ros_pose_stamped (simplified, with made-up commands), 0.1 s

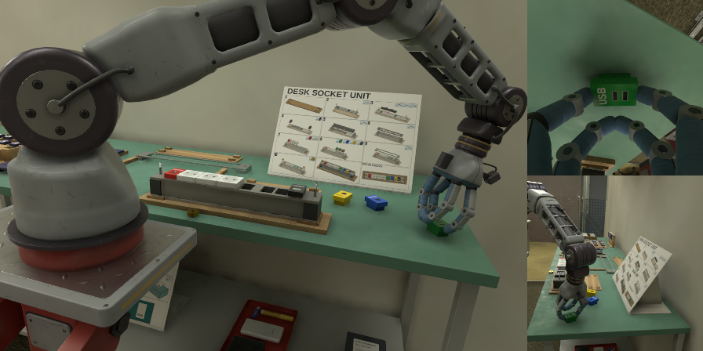R 676 -525 34, -14 29 -95, -90 -44 0, 42, tips 18 -29 146, 18 29 146, -18 5 145, -18 -5 145. Base. Camera -65 -368 322, 91 27 -30, 30 -95 4
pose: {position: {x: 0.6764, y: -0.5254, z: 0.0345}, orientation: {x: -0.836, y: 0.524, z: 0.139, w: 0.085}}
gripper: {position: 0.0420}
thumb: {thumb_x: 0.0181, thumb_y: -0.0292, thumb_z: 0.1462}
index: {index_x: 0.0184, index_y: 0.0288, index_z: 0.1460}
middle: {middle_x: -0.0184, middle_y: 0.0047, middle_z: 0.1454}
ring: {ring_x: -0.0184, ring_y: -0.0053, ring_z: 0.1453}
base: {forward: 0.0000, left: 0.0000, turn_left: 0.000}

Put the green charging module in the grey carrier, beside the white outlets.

pose: {position: {x: 0.6764, y: -0.5254, z: 0.0465}, orientation: {x: -0.836, y: 0.524, z: 0.139, w: 0.085}}
gripper: {position: 0.0270}
thumb: {thumb_x: 0.0181, thumb_y: -0.0098, thumb_z: 0.1403}
index: {index_x: 0.0184, index_y: 0.0018, index_z: 0.1370}
middle: {middle_x: -0.0184, middle_y: -0.0180, middle_z: 0.1316}
ring: {ring_x: -0.0184, ring_y: 0.0174, ring_z: 0.1316}
